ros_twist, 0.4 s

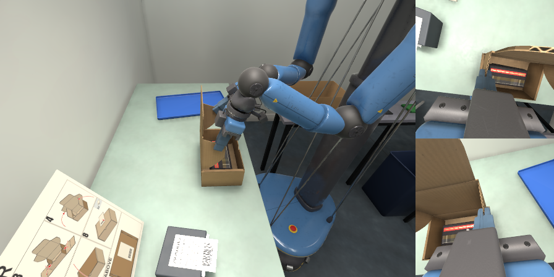R 493 -118 191, 76 -18 -63, -22 -97 1, 2. L 555 90 196, 32 -8 -94, -25 -97 -1, 2. Base. Camera 732 532 635, -23 -72 -65, -96 28 2

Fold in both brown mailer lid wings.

right_twist: {linear: {x: -0.045, y: 0.021, z: -0.034}, angular: {x: -0.09, y: -0.46, z: -0.17}}
right_gripper: {position: 0.000}
left_twist: {linear: {x: -0.055, y: 0.004, z: -0.030}, angular: {x: -0.13, y: -0.44, z: 0.18}}
left_gripper: {position: 0.000}
cmd_vel: {linear: {x: 0.000, y: 0.000}, angular: {z: 0.000}}
